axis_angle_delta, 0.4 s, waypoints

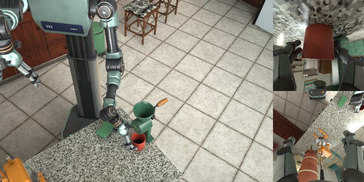R 623 3 1442, 0 0 -100, 0 100 0, 126, tips 0 -75 146, 12 74 147, -12 74 147. L 514 478 929, 16 71 -69, -98 22 0, 93, tips 0 56 145, 12 -55 147, -12 -54 147. Camera 1259 516 2170, -67 -5 -74, -12 99 4

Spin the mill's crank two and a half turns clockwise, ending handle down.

right position: 0.0 0.0 0.0
left position: -0.8 -3.7 3.7; rotation: -0.52 0.85 -0.09 0.3; gripper: 9.3; thumb: 0.0 -0.3 0.0; index: 0.0 0.2 0.0; middle: 0.0 0.1 0.0
